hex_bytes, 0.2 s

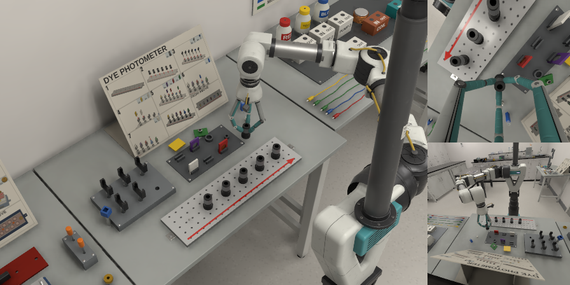R 105 1328 1251, 0 100 0, -77 0 64, 20, tips 0 -13 199, 15 9 199, -15 9 199. Base. Camera 1406, 0 75 67, 100 0 0

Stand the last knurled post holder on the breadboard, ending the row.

A237C67A77FD80368EF92800800800800800800800800800800800800
